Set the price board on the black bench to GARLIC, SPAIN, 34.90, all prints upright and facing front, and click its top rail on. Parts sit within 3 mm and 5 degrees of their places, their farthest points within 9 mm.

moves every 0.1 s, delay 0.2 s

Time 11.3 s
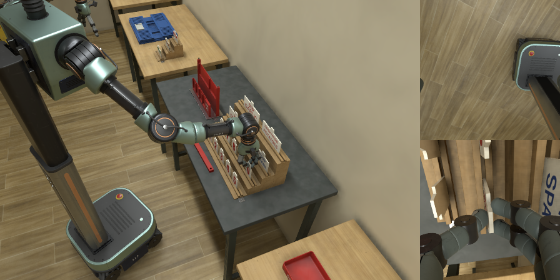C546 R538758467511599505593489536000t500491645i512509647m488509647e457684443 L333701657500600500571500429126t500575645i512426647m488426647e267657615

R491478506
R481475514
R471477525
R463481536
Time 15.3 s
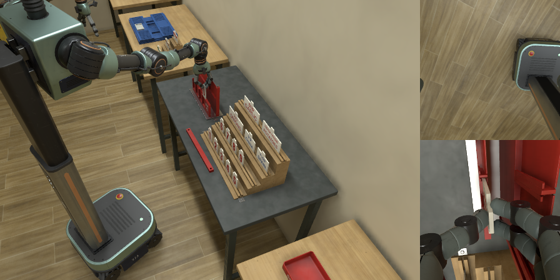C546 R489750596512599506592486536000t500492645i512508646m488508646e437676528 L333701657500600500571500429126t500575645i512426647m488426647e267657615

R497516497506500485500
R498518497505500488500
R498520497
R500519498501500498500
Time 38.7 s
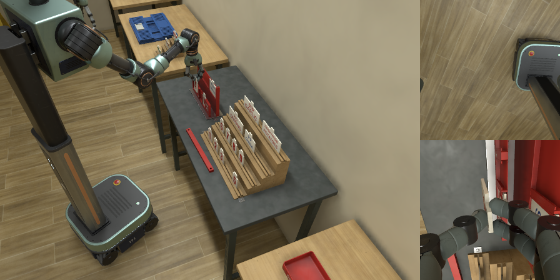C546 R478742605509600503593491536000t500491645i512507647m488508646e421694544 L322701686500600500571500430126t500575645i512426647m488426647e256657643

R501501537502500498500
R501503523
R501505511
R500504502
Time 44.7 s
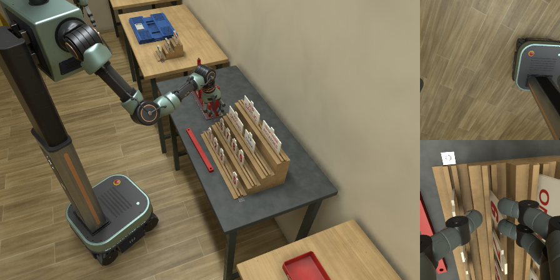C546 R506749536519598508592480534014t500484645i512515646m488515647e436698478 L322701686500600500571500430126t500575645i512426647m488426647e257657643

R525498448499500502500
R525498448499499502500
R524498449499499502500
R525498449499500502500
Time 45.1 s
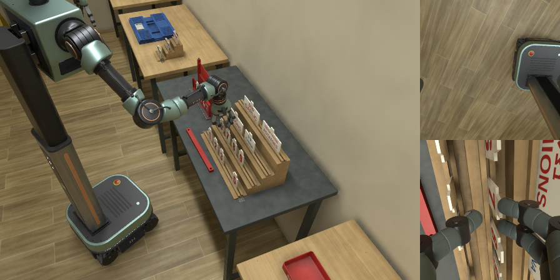C546 R516749514516599506592483535014t500484645i512515646m488515647e442686465 L322701685500600500571500430126t500575645i512426647m488426647e257657643

R526499448499500502500
R524501452499500502500
R523503456
R516505468499500501500
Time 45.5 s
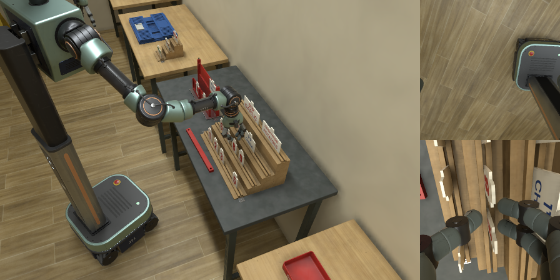C546 R527749493512599505592487536014t500484645i512515646m488515647e446679462 L322701685500600500571500430126t500575645i512426647m488426647e257657643

R510506481
R503504492
R500501497
hold
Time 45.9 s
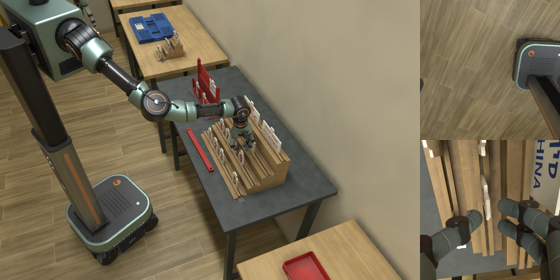C546 R532751484511599505593488536014t500484645i512515646m488515647e449678465 L323701685500600500571500430126t500575645i512426647m488426647e257657643

hold
hold
hold
R499499501
hold
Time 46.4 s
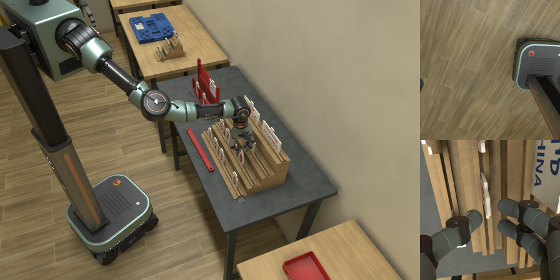C546 R532751483511599505593488536014t500484645i512515646m488515647e449678465 L322701685500600500571500430126t500575645i512426647m488426647e257657643

hold
hold
R498505501
R498511502500499500500t500503500i500497500m500495499
R498514502t500504500i500496500m500494499
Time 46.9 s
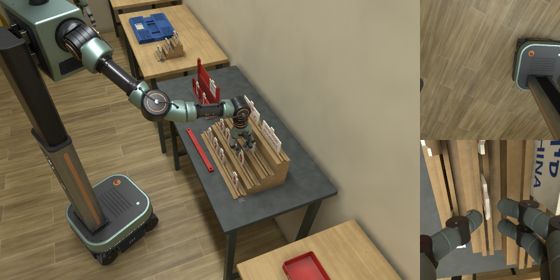C546 R532751484511599504593488536014t500484645i512515646m488515647e449678466 L322701685500600500571500430126t500575645i512426647m488426647e257657643

R499512500t500504500i500496500
R499508499t500504500i500496500m500495500
Rt500504500i500496500
Rt500504500i500496500m500496500
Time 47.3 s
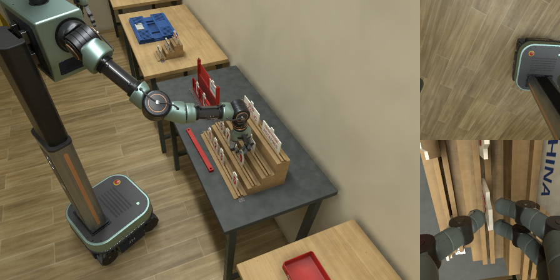C546 R532757485511599505592488537005t500488645i512512646m488510646e449681469 L322701685500600500571500430126t500575645i512426647m488426647e257657643

Rt500499500i500496500m500501500
Rt500501500i500499500m500499500
R499498500t500504498i500498499m500497499
R499493500t500508497i500497498m500494498
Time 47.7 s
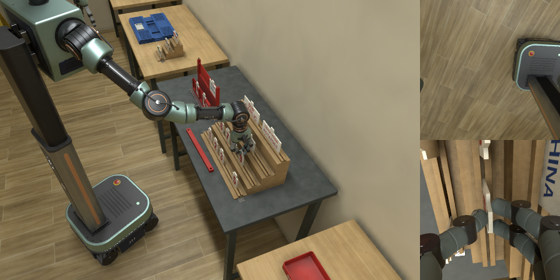C546 R532757484511599505592488537002t500489646i512508647m488508647e449681469 L322701685500600500571500430126t500575645i512426647m488426647e257657643

R500485501t500509496i500495497m500493497
R501477509
R502472520i500494498m500493497
R500471535501500499500
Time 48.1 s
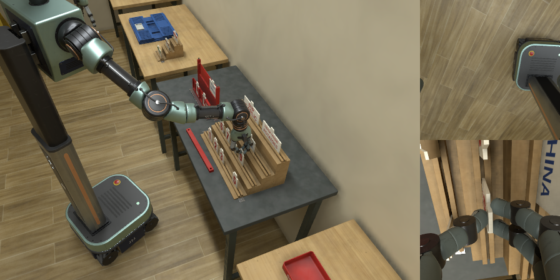C546 R532754485511599504592488536000t500491645i512508646m488507647e449679467 L323701685500600500571500430126t500575645i512426647m488426647e257657643

R498472547
R494476552500500499500
R490478554500500498500
R484481554501500498500
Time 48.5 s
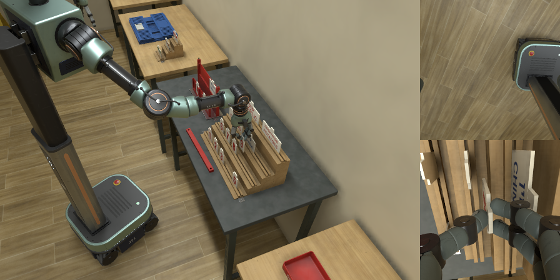C546 R532743501512599505592487536000t500491645i512508646m488507647e450681472 L322701685500600500571500430126t500575645i512426647m488426647e257657643

R479484552
R475486552501500499500
R473488551
R471490550
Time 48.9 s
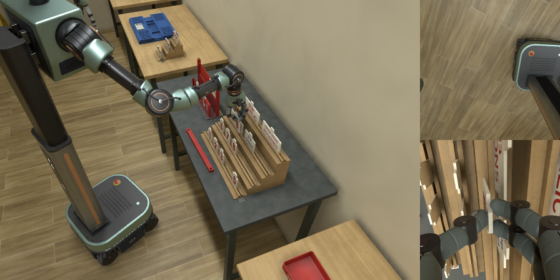C546 R526735523515599506592484536000t500491645i512508646m488507647e449687480 L322701686500600500571500430126t500575645i512426647m488426647e257657643

R470492549
R468494548
R468496548
R468497547
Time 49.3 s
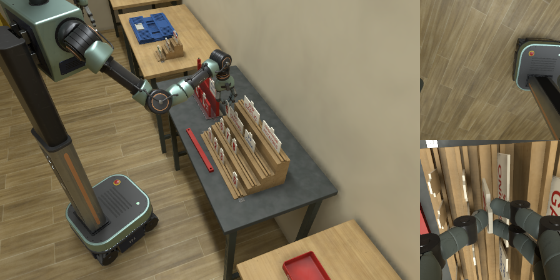C546 R514732544515599506592484536000t500491645i512508646m488507647e444694494 L322701686500600500571500430126t500575645i512426647m488426647e257657643

R467499548
R469500548
R470502549500500501500
R472504550
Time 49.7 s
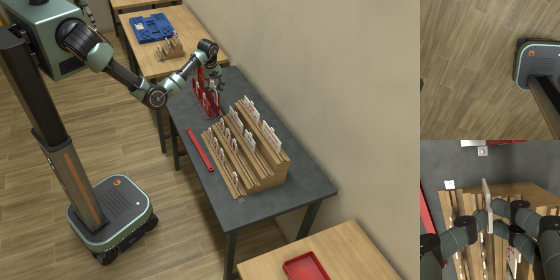C546 R501731565515599506592484536000t500491645i512508646m488507647e435700512 L322701686500600500571500430126t500575645i512426647m488426647e257657643

R474505551500500501500
R477507551500500501500
R480511552500500502500
R485517549
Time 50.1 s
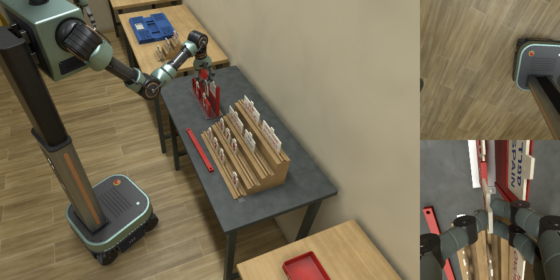C546 R489733586514599505592485536000t500491645i512508646m488507647e426699532 L322701686500600500571500430126t500575645i512426647m488426647e257657643

R491520542500500501500
R495520527
R498516513
R500510502
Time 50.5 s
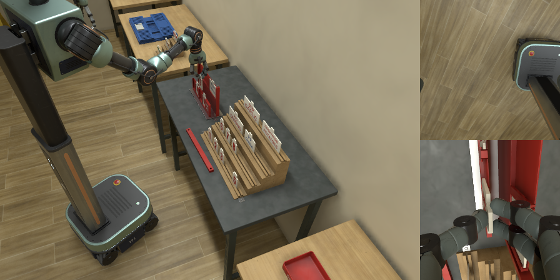C546 R484741606512599504592488536000t500491645i512508646m488507646e424691545 L322701686500600500571500430126t500575645i512426647m488426647e256657643

hold
R500499497500500500500
hold
R500499499
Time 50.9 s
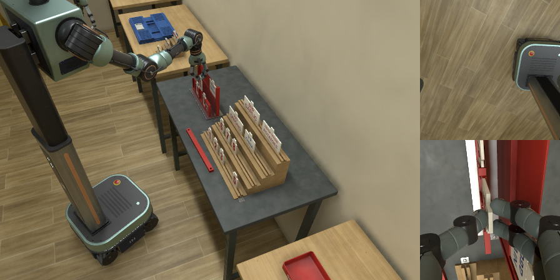C546 R484744608512599505592487536000t500491645i512508646m488507646e424691545 L322701686500600500571500430126t500575645i512426647m488426647e256657643

R500502499500499501500
R501505499500498501500
R502507498500498501500
R502507498
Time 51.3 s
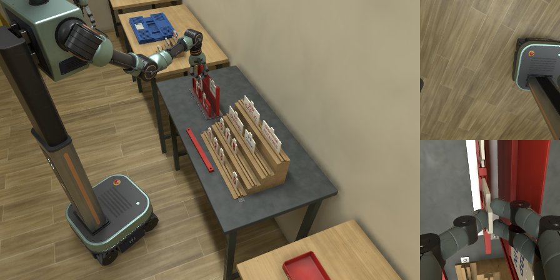C546 R484745608511599504592488537000t500491645i512508646m488507646e425690546 L322701686500600500571500430126t500575645i512426647m488426647e256657643

R501507498500499500500
R500508498501499499500
R499511498503499494500
R498514498505500488500
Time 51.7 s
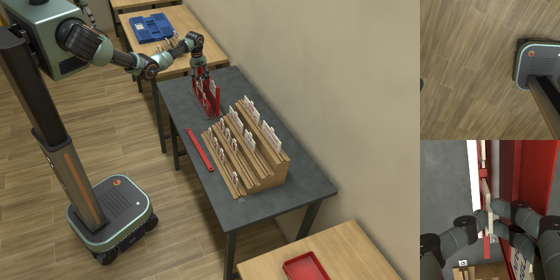C546 R484749608510599504591489539000t500491645i512508646m488507646e426690545 L322701686500600500571500430126t500575645i512426647m488426647e256657643

R497516497506500485500
R497517497506500485500
R498519497504500491500
R499520499
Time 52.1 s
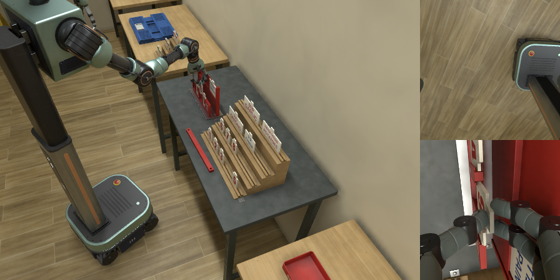C546 R484755608526596511588472538000t500491645i512508646m488507647e415699540 L322701686500600500571500430126t500575645i512426647m488426647e256657643

R501518499
R501515499t500505498i500495498m500495498
Rt500502499i500498499m500498499
R500502498t500499500i500501500m500501500
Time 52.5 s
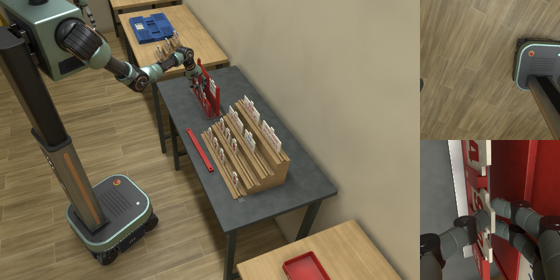C546 R484763608531594513587467537000t500491645i512509647m488508647e415700540 L322701686500600500571500430126t500575645i512426647m488426647e257657643

Rt500498500i500502500m500502500
Rt500497500i500503500m500503500
Rt500496500i500504500m500504500
Rt500495500i500504500m500505500
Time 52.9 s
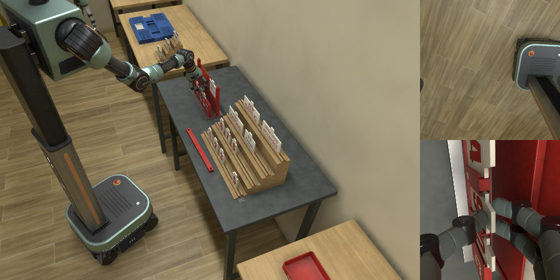C546 R484764608531594513586466537003t500489645i512511647m488510647e415700539 L322701686500600500571500430126t500575645i512426647m488426647e256657643

hold
hold
hold
hold
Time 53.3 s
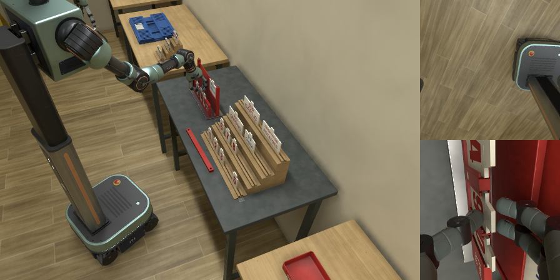C546 R484764608531594513587466537013t500484645i512514647m488514647e415700539 L322701686500600500571500430126t500575645i512426647m488426647e257657643

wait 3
R500499498
hold
hold
R499492498
R499484496
R500481488
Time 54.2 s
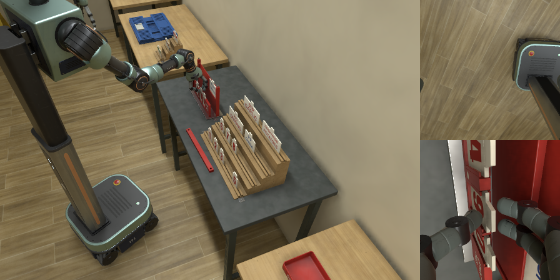C546 R484764608531594513587466537013t500484645i512515647m488515647e415700539 L322701686500600500571500430126t500575645i512426647m488426647e256657643

R502482477
R506486461499501501500t500500501
R509491449499501502500
R511496443499500503500
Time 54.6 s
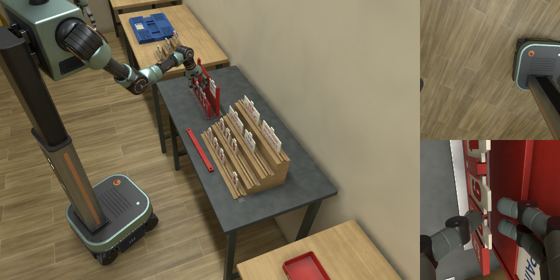C546 R484757602531594513587466537013t500484645i512515647m488515647e413704533 L322701686500600500571500430126t500575645i512426647m488426647e256657643

R511498442499500503500
R512500441499501503500
R512500442499501503500
R513500442499501503500
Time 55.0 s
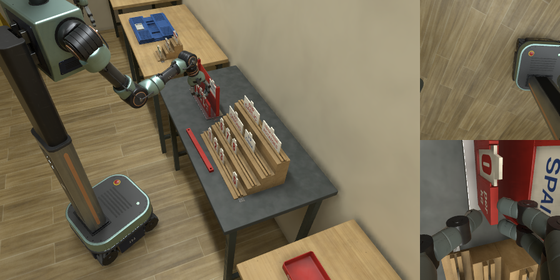C546 R488755579528595511588470537013t500484646i512515647m488515647e417710514 L322701686500600500571500430126t500575645i512426647m488426647e257657643

R513501443498500503500
R513502442498500503500
R514501443499501503500
R514501443499501503500
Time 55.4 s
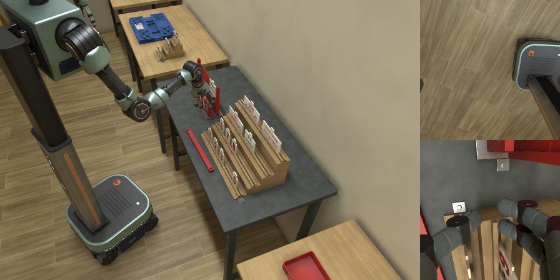C546 R494756555524597509589475537013t500484646i512515647m488515647e424708491 L322701686500600500571500430126t500575645i512426647m488426647e257657643

R515502442499501504500
R516502443499501504500
R516502444499500503500
R516502444498500503500
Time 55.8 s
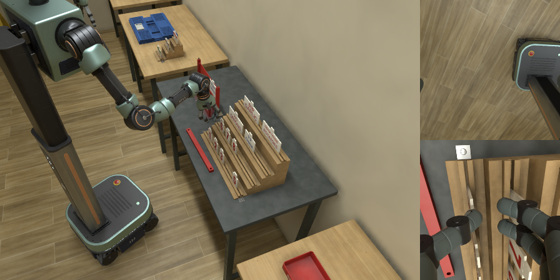C546 R500757531519598508591480536013t500484646i512515647m488515647e432698470 L322701686500600500571500430126t500575645i512426647m488426647e257657643

R516502444498501504500
R516503447499501503500
R516505451499500503500
R512507464
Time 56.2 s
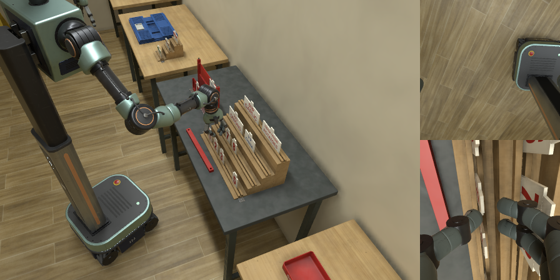C546 R506758508514599505592485536013t500484646i512515647m488515647e437684456 L322701685500600500571500430126t500575645i512426647m488426647e257657643

R507508478
R502506491
hold
hold
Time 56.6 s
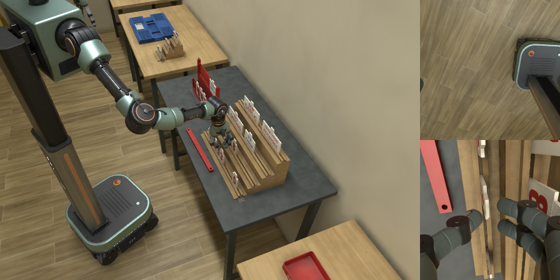C546 R511761495512599505592487536013t500484646i512515647m488515647e438681454 L322701685500600500571500430126t500575645i512426647m488426647e257658643

hold
hold
R499499499
hold
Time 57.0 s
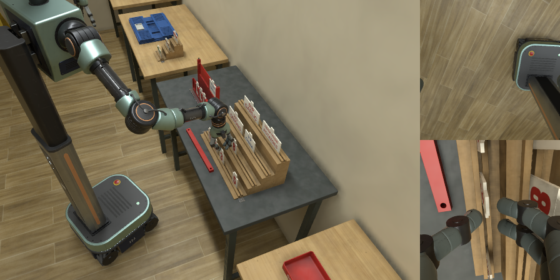C546 R511761495512599504592487536013t500484646i512515647m488515647e438681454 L322701685500600500571500430126t500575645i512426647m488426647e257657643

hold
R498499500
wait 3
R500502500
R500506501500501501500
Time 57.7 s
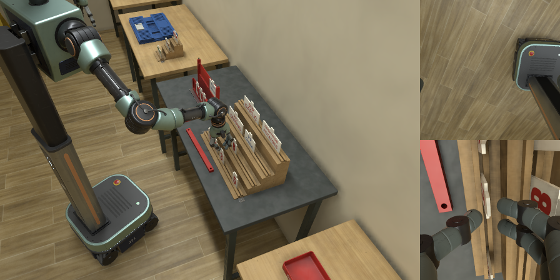C546 R511761495512599504592487536013t500484646i512515647m488515647e438681453 L322701685500600500571500430126t500575645i512426647m488426647e257657643

R499510501
R499512501t500505500i500495500m500495500
R499512500t500506500i500494500m500494500
R500509499t500506500m500494500
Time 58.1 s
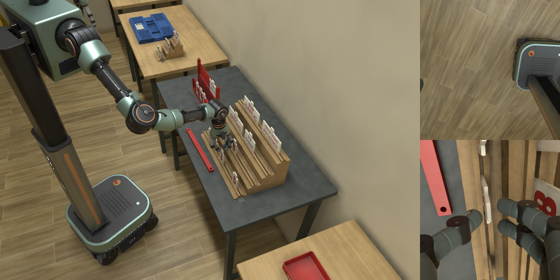C546 R511765496511599504593488535012t500485646i512514647m488514647e437685457 L322701685500600500571500430126t500575645i512426647m488426647e257658643

Rt500506500i500494500m500494500
R499501499t500506500i500494500m500494500
Rt500503498i500497498m500497498
Rt500506496i500496497m500495497
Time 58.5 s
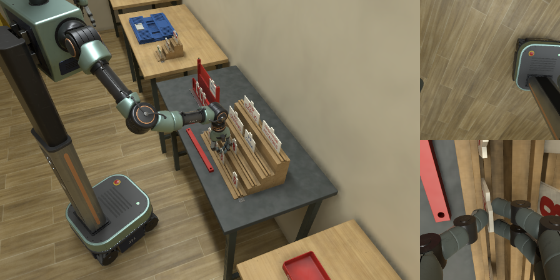C546 R511768496511599504593488535001t500491647i512509648m488509648e437686458 L322701685500600500571500430126t500575645i512426647m488426647e257657643

Rt500509495i500494496m500493496
R500498499m500494497
R500493499m500493497
R499486500
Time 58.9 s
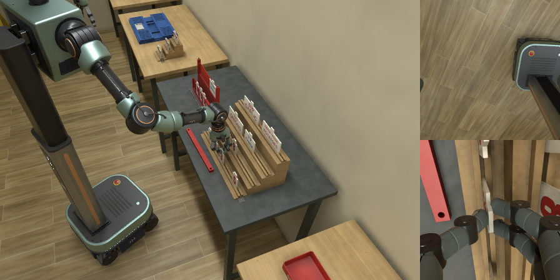C546 R511768496511599504593488535000t500491645i512508646m488508647e437687458 L322701685500600500571500430126t500575645i512426647m488426647e257658643

R501479506
R503474515
R505472528499500501500
R504472539499501502500
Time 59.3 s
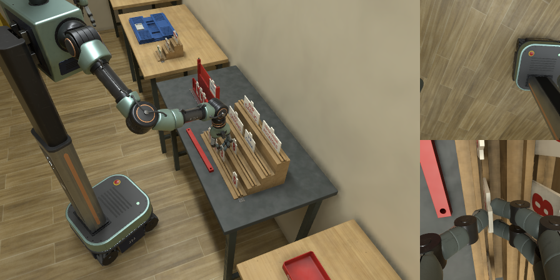C546 R511761499511599504593488535000t500491645i512508646m488508647e438684457 L322701685500600500571500430126t500575645i512426647m488426647e257657643

R499473547
R493475548499501502500
R486478546499501502500
R480481545499502502500
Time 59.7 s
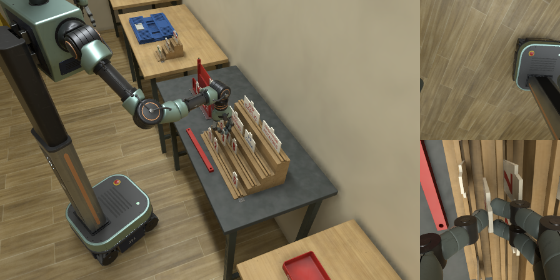C546 R512750517509600503593491535000t500491645i512508646m488508647e441689469 L323701686500600500571500430126t500575645i512426647m488426647e257658643

R475484544
R472486544500501501500
R470489542500501502500
R469491543500501502500
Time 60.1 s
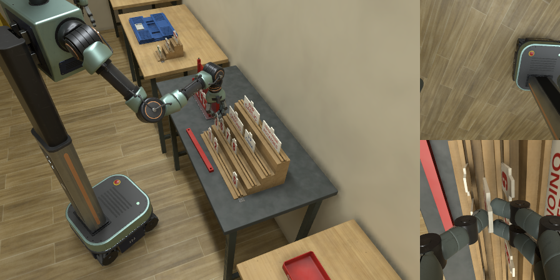C546 R502743536507600502594493533000t500491645i512508646m488508647e439697482 L322701685500600500571500430126t500575645i512426647m488426647e257657643

R470494543499501502500
R470496543499501502500
R473499542
R476501539500501501500
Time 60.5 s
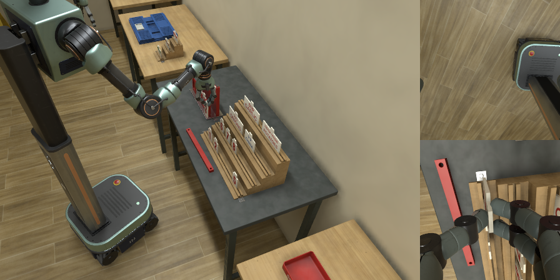C546 R490741554504600501595496531000t500491645i512508646m488508647e432703500 L322701686500600500571500430126t500575645i512426647m488426647e257657643

R484501529
R490501518
R496501507
hold
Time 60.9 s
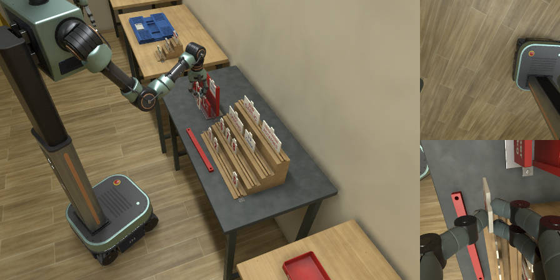C546 R482741567503600500595497530000t500491645i512508646m488508647e426706513 L322701686500600500571500430126t500575645i512426647m488426647e257657643

hold
hold
hold
hold
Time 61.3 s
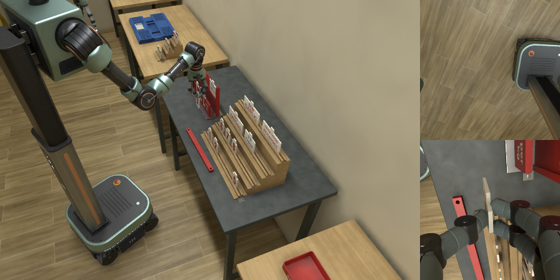C546 R482741568503600500595497530000t500491645i512508646m488508647e426706514 L322701686500600500571500430126t500575645i512426647m488426647e257657643

hold
R501500498
hold
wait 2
B503504502
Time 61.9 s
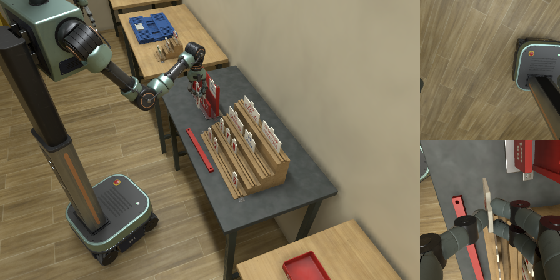C546 R482742568503600500595497530000t500491645i512508646m488508647e426706514 L322701686500600500571500430126t500575645i512426647m488426647e257657643

B511513508
B521526515
B528535520
B529536520
R497499506499500500500 B523529516
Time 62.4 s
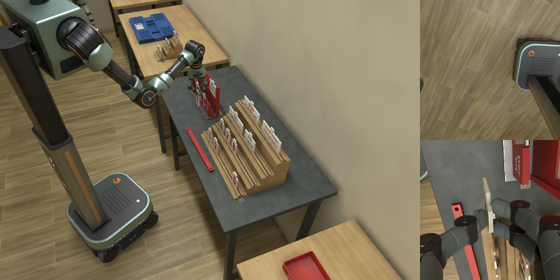C546 R481742578503600501594497533000t500491645i512508646m488508647e425705529 L317699691500600501573501432126t500575645i512426647m488426647e251658651

B513517509
hold
hold
hold
